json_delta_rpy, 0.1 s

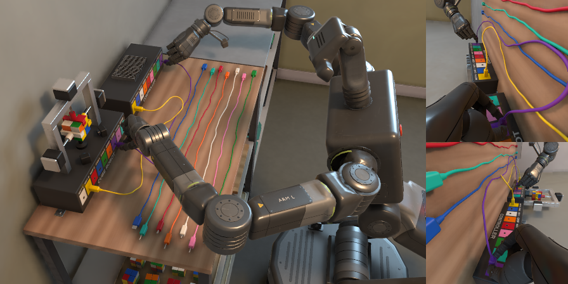R 730 -322 46, 76 3 -65, -2 100 3, 2, tips 15 35 124, 16 59 126, 7 44 66, -10 42 59, -21 41 53. L 730 113 47, 74 1 -68, -4 100 -2, 3, tips 15 -31 124, 16 -54 126, 6 -45 63, -10 -42 56, -22 -41 51. Base. Camera 275 922 930, 16 -69 -70, -97 -23 0

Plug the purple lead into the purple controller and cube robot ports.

{"right": {"position": {"x": 0.8, "y": 0.5, "z": 0.3}, "grip": 0.00}, "left": {"position": {"x": 1.3, "y": -0.1, "z": 0.2}, "grip": 0.00}}
